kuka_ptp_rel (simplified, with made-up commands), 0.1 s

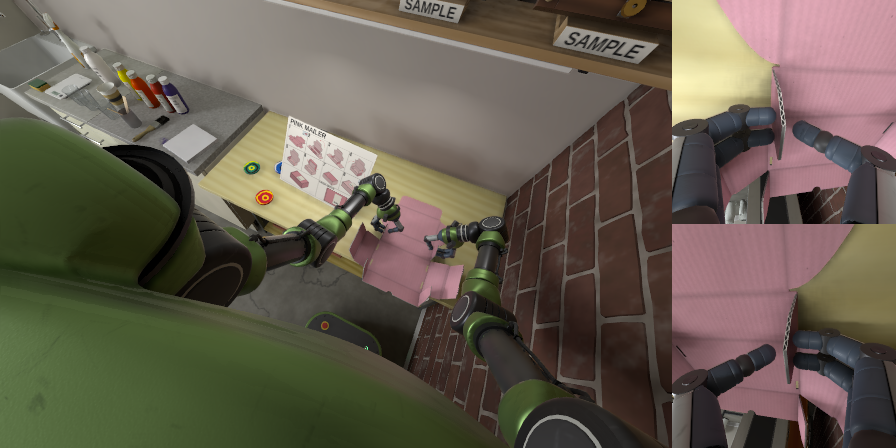R joints 7 26 53 48 -96 84, 564 -173 43, -19 18 -97, 1 -98 -18, 15, tips 0 -16 129, 12 17 131, -12 15 131. L joints -9 26 53 52 -84 94, 562 29 43, -19 -17 -97, 1 -98 18, 15, tips 0 17 129, 12 -16 131, -12 -16 131. Torso joints 780. Base. Camera 93 28 916, 41 21 -89, 45 -90 0

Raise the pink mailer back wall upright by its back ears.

R: PTP_REL {A1 0.01, A2 -0.04, A3 0.07, A4 0.00, A5 -0.02, A6 0.01}
R: GRIP(15.2)
L: PTP_REL {A1 -0.01, A2 -0.04, A3 0.07, A4 0.00, A5 -0.01, A6 0.03}
L: GRIP(15.4)
